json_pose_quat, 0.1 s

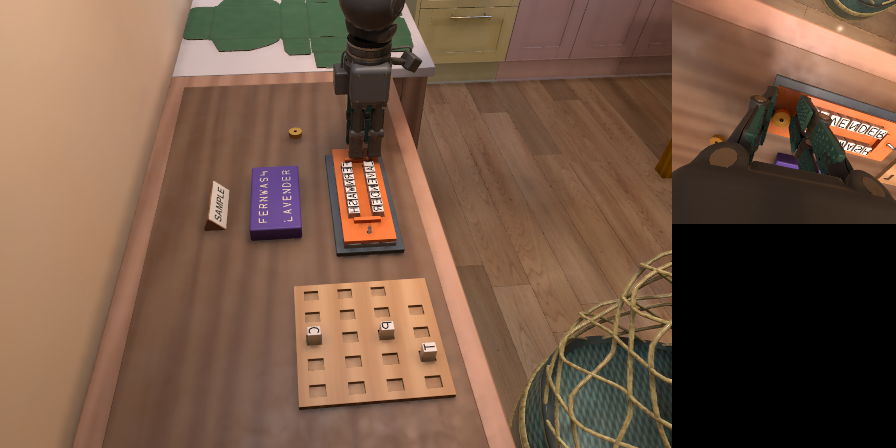R 697 -95 60, 0 -1 -100, -26 97 -1, 27. Camera 630 606 555, 11 -71 -70, -99 -16 1
{"arm": {"position": [0.697, -0.095, 0.060], "rotation": [0.001, -0.132, 0.991, -0.003], "gripper": 0.027}}

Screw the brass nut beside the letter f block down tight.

{"arm": {"position": [0.699, -0.099, 0.060], "rotation": [0.002, -0.304, 0.953, -0.002]}}
